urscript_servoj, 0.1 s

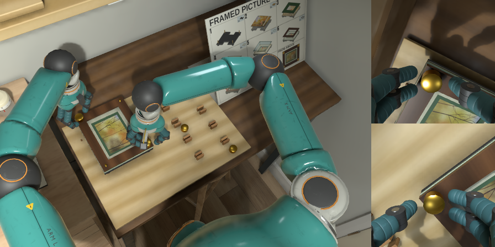R joints 105 49 -72 106 90 -90 25, 464 -61 872, 0 0 -100, 57 82 0, 35, tips 0 -27 145, 12 25 146, -12 25 146. L joints 118 33 -94 53 -73 81 -23, 639 73 872, 0 1 -100, 41 -91 -1, 35, tips 0 26 145, 12 -26 147, -12 -25 146. Torso joints 406. Base. Camera 107 139 1728, 36 -33 -87, -54 -83 10
servoj([1.8264, 0.8507, -1.2512, 1.8465, 1.5688, -1.5653, 0.4296]) # right
rq_move(184) # right
set_thumb([0.000, -0.027, 0.145]) # right
set_index([0.012, 0.025, 0.146]) # right
set_middle([-0.012, 0.025, 0.146]) # right
servoj([2.0649, 0.5825, -1.6423, 0.9207, -1.2764, 1.4085, -0.4042]) # left
rq_move(185) # left
set_thumb([0.000, 0.026, 0.145]) # left
set_index([0.012, -0.026, 0.147]) # left
set_middle([-0.012, -0.025, 0.146]) # left
set_torso([0.406])
set_base([0.000, 0.000, 0.0000])

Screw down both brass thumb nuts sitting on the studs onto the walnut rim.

servoj([1.8169, 0.8461, -1.2407, 1.8406, 1.5624, -1.5738, -0.0901]) # right
rq_move(185) # right
set_index([0.012, 0.026, 0.146]) # right
servoj([2.0758, 0.5860, -1.6705, 0.9278, -1.2549, 1.3923, 0.1106]) # left
rq_move(184) # left
set_thumb([0.000, 0.027, 0.145]) # left
